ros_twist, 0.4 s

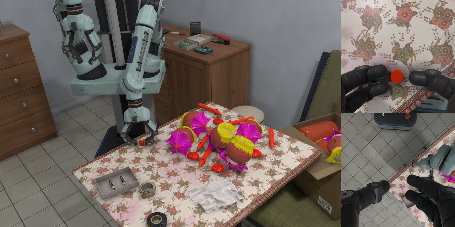R 624 57 1132, 0 0 -100, 0 100 0, 28, tips 0 -26 176, 15 25 178, -15 25 178. L 636 231 725, 21 6 -98, 14 -99 -3, 33, tips 0 29 159, 15 -27 160, -15 -27 159. Camera 1801 545 1562, -86 -13 -50, -10 99 -8

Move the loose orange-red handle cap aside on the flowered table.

right_twist: {linear: {x: 0.000, y: 0.000, z: 0.000}, angular: {x: 0.00, y: 0.00, z: 0.00}}
right_gripper: {position: 0.029}
right_thumb: {thumb_x: 0.000, thumb_y: 0.000, thumb_z: 0.000}
right_index: {index_x: 0.000, index_y: 0.000, index_z: 0.000}
right_middle: {middle_x: 0.000, middle_y: 0.000, middle_z: 0.000}
left_twist: {linear: {x: 0.001, y: 0.001, z: 0.006}, angular: {x: 0.00, y: 0.00, z: 0.00}}
left_gripper: {position: 0.039}
left_thumb: {thumb_x: 0.000, thumb_y: 0.002, thumb_z: -0.003}
left_index: {index_x: 0.000, index_y: -0.006, index_z: -0.001}
left_middle: {middle_x: 0.000, middle_y: -0.007, middle_z: 0.003}
